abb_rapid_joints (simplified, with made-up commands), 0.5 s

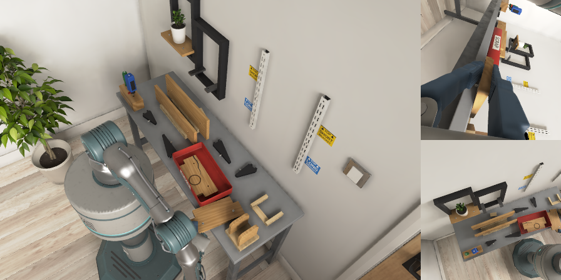R joints 99 99 75 -138 -94 93, 151 -311 17, 78 63 -1, 0 1 100, 15. Torso joints 266. Base. Camera -306 -725 1373, 51 38 -77, 61 -79 2
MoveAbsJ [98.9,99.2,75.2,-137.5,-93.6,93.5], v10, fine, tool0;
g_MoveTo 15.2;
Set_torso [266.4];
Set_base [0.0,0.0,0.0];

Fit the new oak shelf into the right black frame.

MoveAbsJ [99.0,97.4,76.9,-137.8,-93.7,93.4], v20, fine, tool0;
g_MoveTo 7.6;
Set_base [-0.1,0.0,0.0];
